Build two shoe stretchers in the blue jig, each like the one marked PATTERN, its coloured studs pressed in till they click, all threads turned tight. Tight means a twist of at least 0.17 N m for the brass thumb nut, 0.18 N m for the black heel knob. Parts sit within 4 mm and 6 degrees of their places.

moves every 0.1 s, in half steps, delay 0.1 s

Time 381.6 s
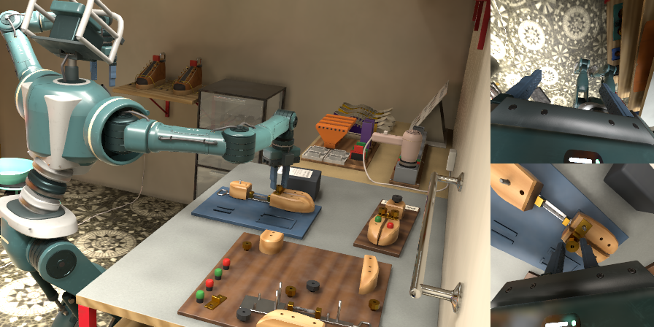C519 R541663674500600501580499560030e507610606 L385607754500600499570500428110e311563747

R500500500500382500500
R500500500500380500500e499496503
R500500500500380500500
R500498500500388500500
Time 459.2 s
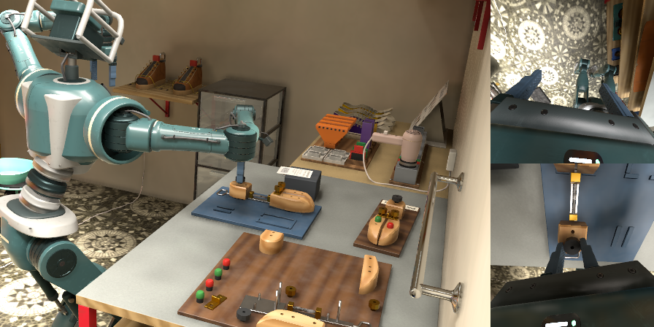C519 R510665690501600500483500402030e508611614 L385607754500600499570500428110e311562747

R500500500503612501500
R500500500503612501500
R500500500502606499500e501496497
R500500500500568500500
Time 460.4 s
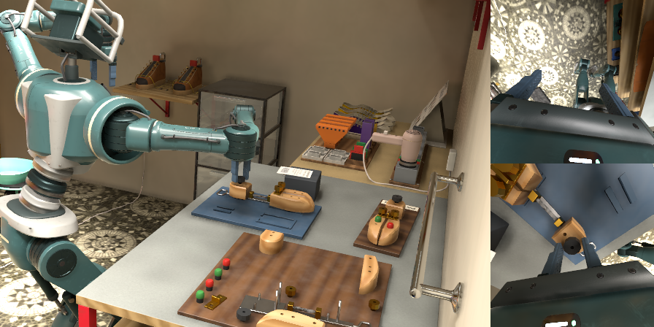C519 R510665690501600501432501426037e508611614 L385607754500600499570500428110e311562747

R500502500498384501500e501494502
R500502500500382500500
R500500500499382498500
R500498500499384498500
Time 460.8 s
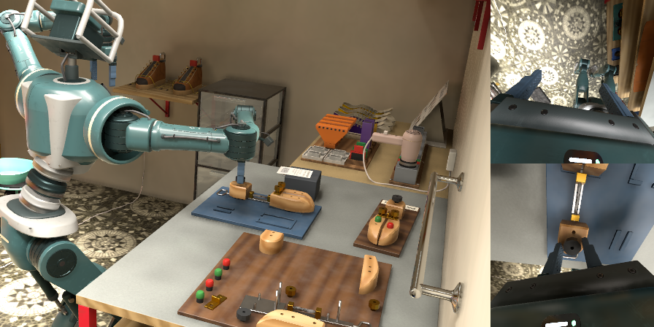C519 R510665690500600501512501401037e508610614 L385607754500600499570500428110e311562747

R500498500498384501500
R500500500498382501500
R500502500498382501500
R500500500500384500500e502494499
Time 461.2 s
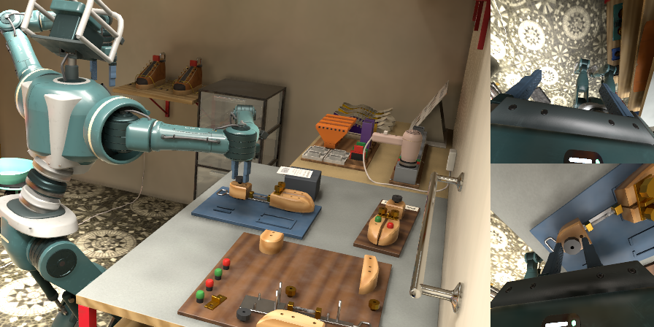C519 R510665690500600501583500445037e508611614 L385607754500600499570500428110e311562747

R500500500500382500500
R500500500499382498500
R500500500497384499500
R500500500498384501500
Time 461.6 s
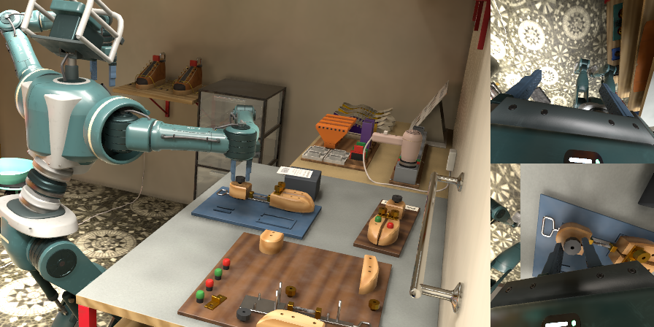C519 R510665690501600501596499528037e508610614 L385607754500600499570500428110e311562747

R500500500498382501500
R500500500498384501500
R500500500498382501500e502494499
R500500500500382500500
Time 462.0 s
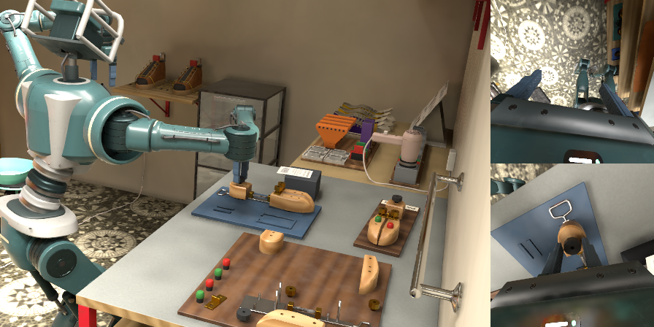C519 R510665690501600500542499591037e508611614 L385607754500600499570500428110e311562747

R500500500500382500500
R500500500497382499500
R500500500497382499500
R500500500498384501500
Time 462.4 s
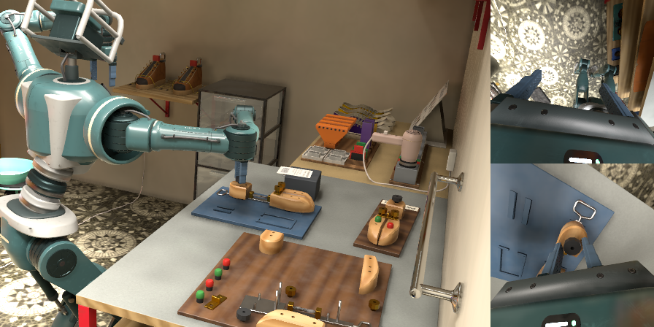C519 R510665690501600501458500591037e508611614 L385607754500600499570500428110e311562747

R500500500498392501500
R500500500500432500500
R500500500500474500500
hold
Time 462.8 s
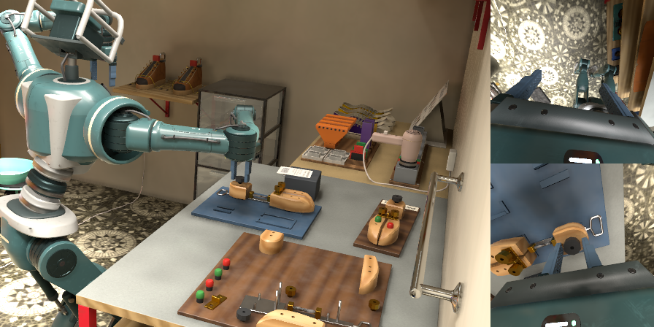C519 R510665690501600501409500540036e508611614 L385607754500600499570500428110e311562747

hold
R500500500500500500488
hold
hold
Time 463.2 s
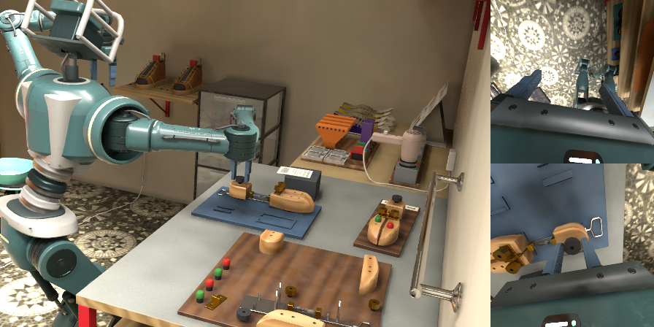C519 R510665690501600501408500538031e508611614 L385607754500600499570500428110e311562747

hold
R500500500500508500500
R500500500500546500500e501494502
R500500500502586499500
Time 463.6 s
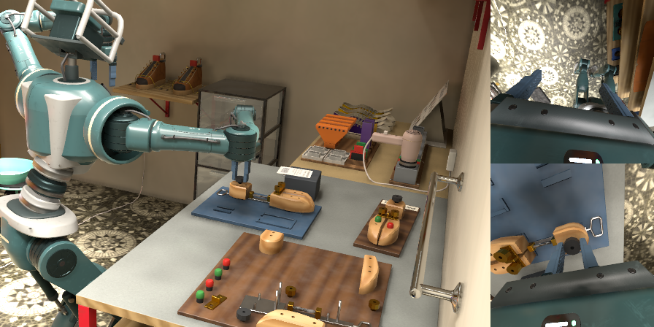C519 R510665690500600501410500544029e508611614 L385607754500600499570500428110e311562747

R500500500502604499500
R500500500502608499500
R500500500502608499500
R500500500502610499500e502494499
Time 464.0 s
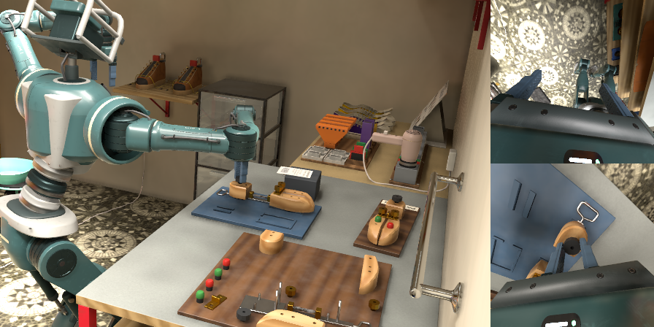C519 R510665690501600501464500593029e508611614 L385607754500600499570500428110e311562747

R500500500502610499500
R500500500503608501500
R500500500503608501500
R500500500503610501500
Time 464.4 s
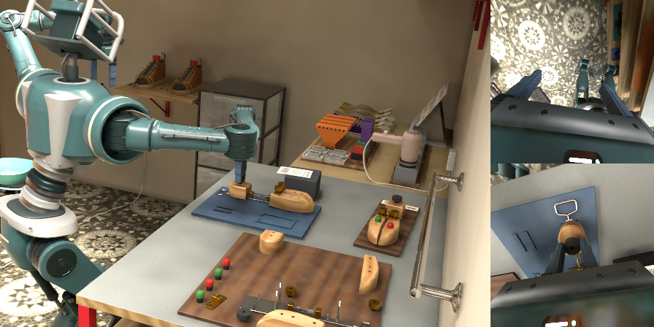C519 R510665690501600500543499590029e508610614 L385607754500600499570500428110e311562747

R500500500502608499500
R500500500502608499500e501496497
R500500500502610499500
R500500500502610499500
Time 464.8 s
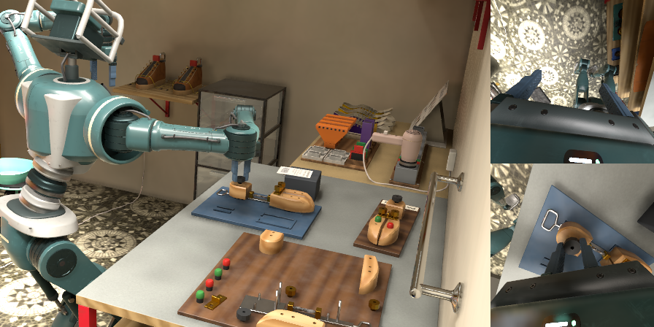C519 R510665690500600500594500533029e508611614 L385607754500600499570500428110e311562747

R500500500502610499500
R500500500503608498500
R500500500502608496500e501496497
R500500500501608497500
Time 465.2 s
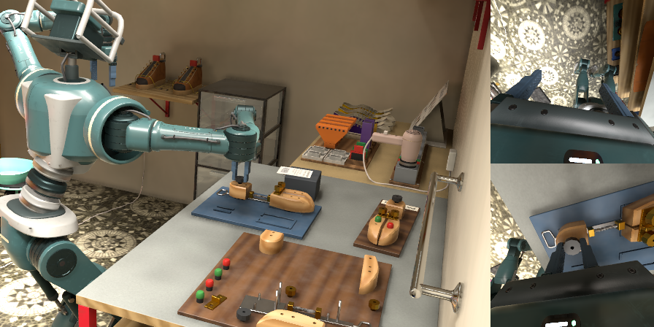C519 R510665690500600501589500454029e508611614 L385607754500600499570500428110e311562747

R500500500500608500500
R500500500502610499500
R500500500502608499500
R500500500502608499500e501496497
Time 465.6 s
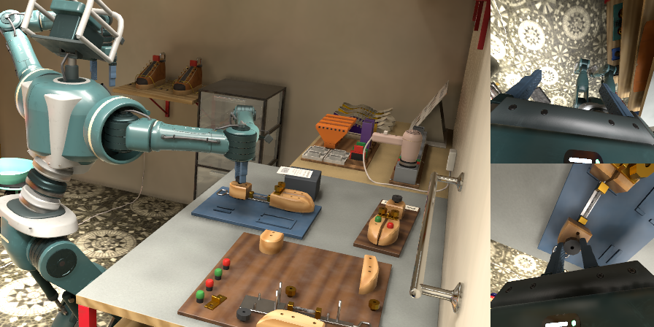C519 R510665690501600501529501404029e508611614 L385607754500600499570500428110e311562747

R500500500500610500500
R500500500502610499500
R500500500502608499500
R500500500503610501500
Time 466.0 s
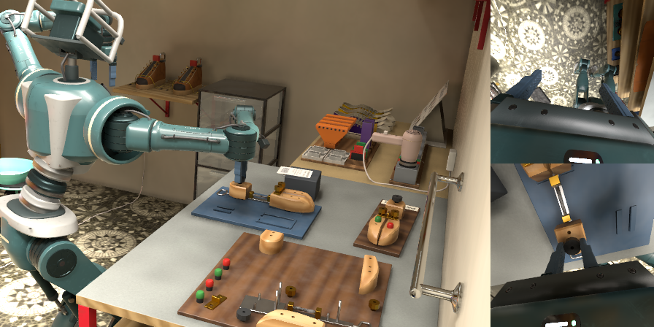C519 R510665689501600500452501412029e508611614 L385607754500600499570500428110e311562747

R500500500503608501500e501496497
R500500500502602499500
R500500500502564499500
R500500500502524499500
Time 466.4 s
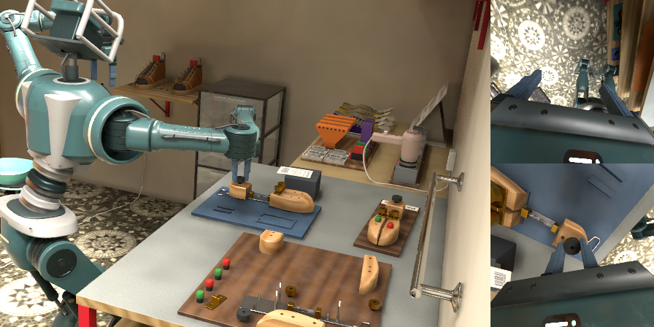C519 R510665689500600500405500468029e508611614 L385607754500600499570500428110e311562747

R500500500502504499500
hold
R501500502502492499510
R501500502500452500508
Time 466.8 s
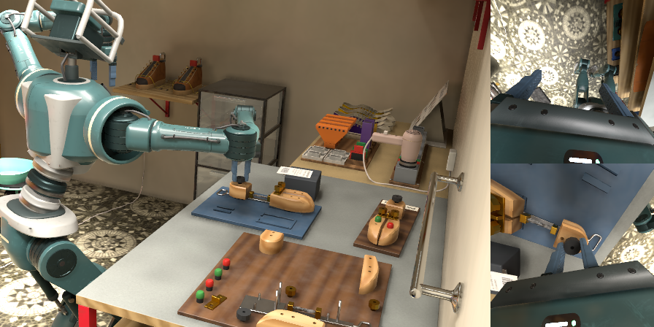C519 R510665689500600500404500472031e508611614 L385607754500600499570500428110e311562747

R500500500499408498500
R500500500499386498500
R500500500500382500500
R500500500498382501500
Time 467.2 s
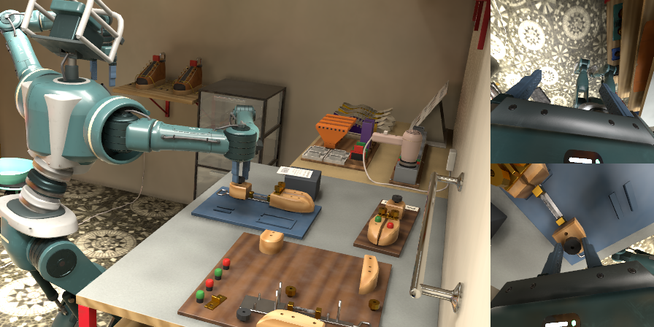C519 R510665690501600501442501419037e508611614 L385607754500600499570500428110e311562747

R500502500498382501500e501494497
R500500500497380499500
R500500500499380498500
R500500500500380500500
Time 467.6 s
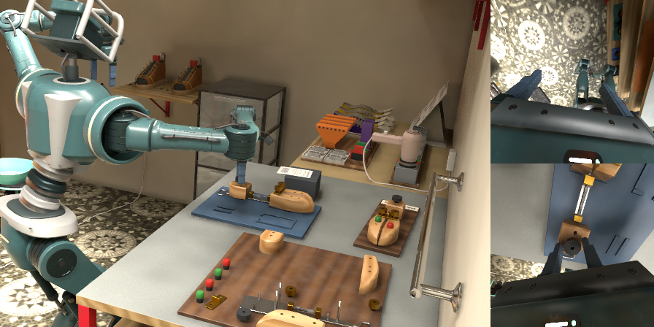C519 R510665690501600500525500403037e508610614 L385607754500600499570500428110e311562747

R500500500498382501500
R500500500498382501500
R500500500498380501500
R500500500500382500500e501494502
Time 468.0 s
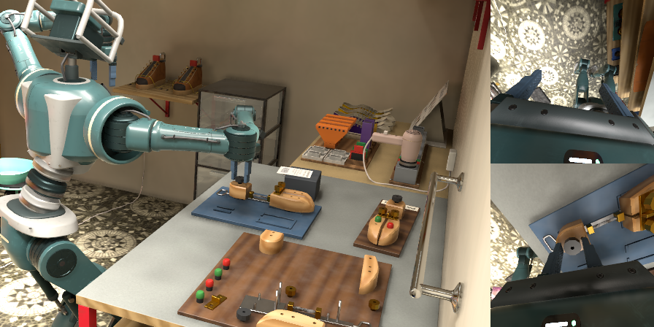C519 R510665690500600501590500457037e508611614 L385607754500600499570500428110e311562747

R500500500500382500500
R500500500500382500500
R500500500497380499500
R500500500497380499500
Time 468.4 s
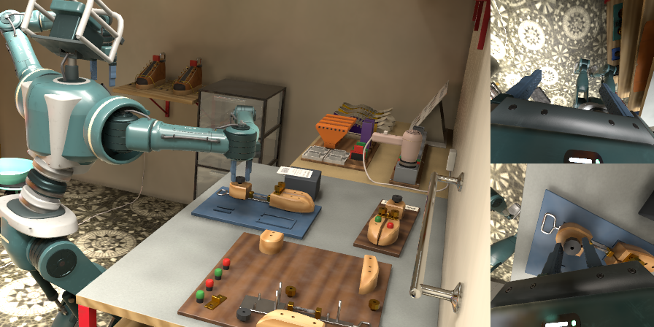C519 R510665690500600501591499541037e508611614 L385607754500600499570500428110e311562747

R500500500498380501500
R500500500498382501500
R500500500500382500500e501494502
R500500500500382500500
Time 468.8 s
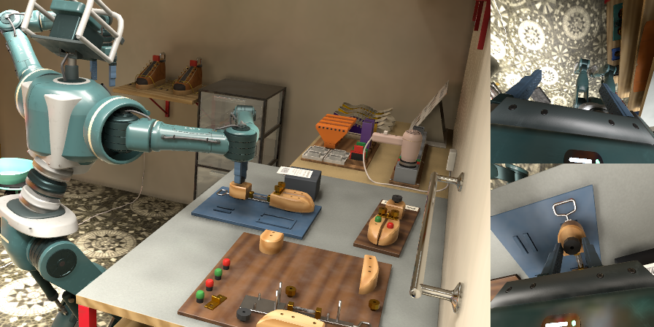C519 R510665690501600500527499596037e508611614 L385607754500600499570500428110e311562747

R500498500498382501500
R500500500497382499500
R500500500497382499500
R500500500498380501500
